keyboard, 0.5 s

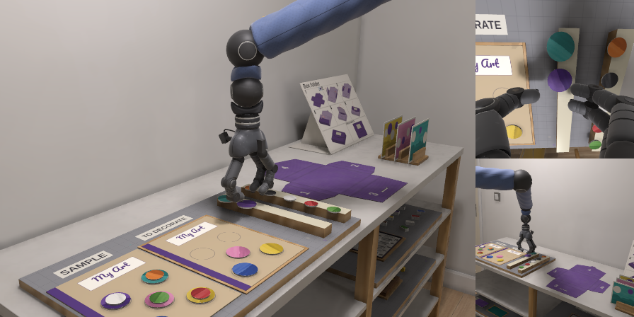R 30 420 1107, 3 100 1, 66 -3 75, 48, tips 0 -36 159, 15 35 160, -15 34 160. Base. Camera 495, 0 28 96, 100 0 0

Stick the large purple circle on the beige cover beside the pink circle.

> a4 f6 w13
